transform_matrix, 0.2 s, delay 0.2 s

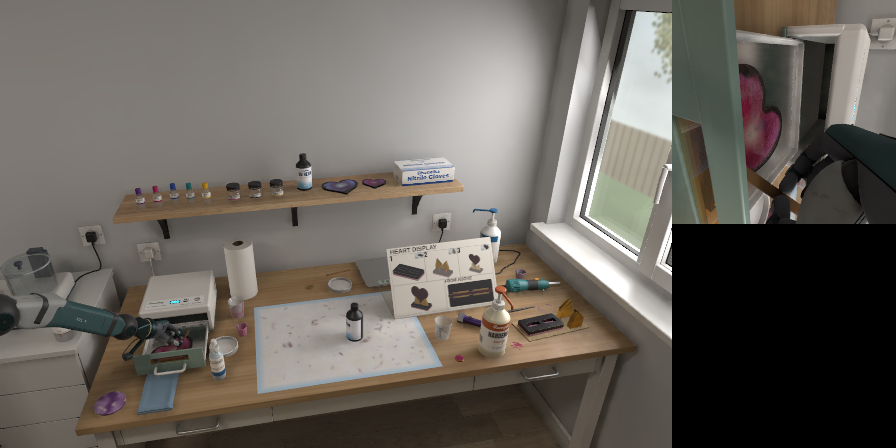R 551 582 77, 75 4 -66, -19 97 -15, 0, tips 17 37 106, 19 57 107, 6 45 64. Base. Camera 982 -694 1121, 6 89 -45, 100 -8 -2
matrix: -0.635 -0.186 0.750 0.551 -0.235 0.971 0.043 0.582 -0.736 -0.149 -0.660 0.077; gripper: 0.000; thumb: 0.017 0.037 0.106; index: 0.019 0.057 0.107; middle: 0.006 0.045 0.064
base: 0.000 0.000 0.000

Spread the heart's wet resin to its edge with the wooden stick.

matrix: -0.646 -0.197 0.737 0.523 -0.229 0.972 0.059 0.582 -0.728 -0.130 -0.673 0.077; thumb: 0.019 0.041 0.104; index: 0.019 0.054 0.106; middle: 0.006 0.044 0.065
